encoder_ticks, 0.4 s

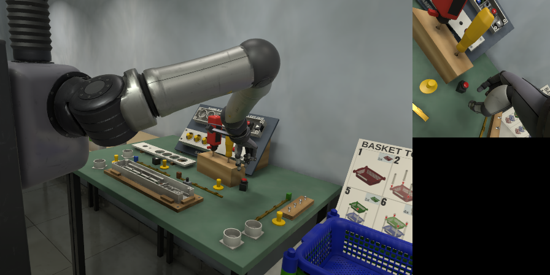R joints 125 49 31 101 65 41 -100, 563 -253 100, -1 0 -100, 96 -26 -1, 14, tips 13 20 104, 13 57 105, 5 37 62, -9 34 55. Torso joints 764. Base. Camera -318 -536 433, 87 42 -26, 44 -90 5
3467,2604,2405,3195,2788,2512,911,14,13,20,104,13,57,105,5,37,62,-9,34,55,764,0,0,2048

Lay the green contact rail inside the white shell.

3381,2648,2412,2931,3029,2388,536,18,12,18,104,13,60,105,5,37,63,-9,34,55,763,0,0,2048
